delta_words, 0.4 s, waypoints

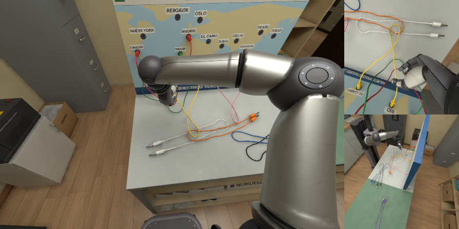R 14 340 410, 39 40 83, -16 92 -37, 15, tips 12 20 104, 12 59 105, 5 37 62, -8 34 55. Base. Head -6 49. Camera 489, 0 75 66, 100 0 0

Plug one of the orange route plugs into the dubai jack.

R right 101 down 17 near 60 tipnear 10 ccw 10 tipright 28 close 1t500500500i500500500m500500500r500500500 B500500500
